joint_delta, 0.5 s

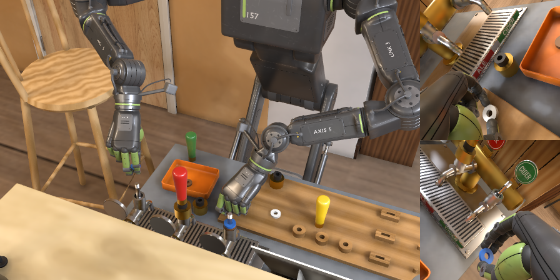R joints 81 50 -97 104 53 -50 48, 528 -179 122, -1 0 -100, 94 34 0, 17, tips 15 30 124, 24 62 125, 6 63 126, -11 43 57, -22 41 52. L joints 64 35 -98 101 31 -48 60, 472 62 9, -1 -1 -100, -88 48 1, 10, tips 17 -30 106, 18 -65 107, 6 -44 65, -10 -41 58, -21 -40 53. Torso joints 425. Base. Camera 1284 384 985, -69 -33 -65, -42 91 -2

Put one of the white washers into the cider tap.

R500500500500500500500485t500508498i499496499m500495498r500500500l501500500 L585516513564594449468490t500496499i500502499m500500500r500500500l500500500 B500500500
